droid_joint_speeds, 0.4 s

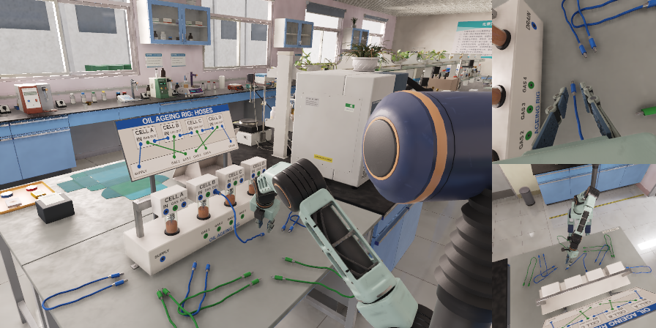R joints -25 45 -39 85 19 32 47, 713 -83 72, 43 -28 -86, -81 -55 -22, 30. Torso joints 272. Base. Camera -210 481 727, 83 -43 -34, -45 -89 2

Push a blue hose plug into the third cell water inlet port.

[0.10, 0.24, 0.08, -0.20, 0.08, 0.04, 0.09, 0.78, 0.000, 0.000, 0.000, 0.000]
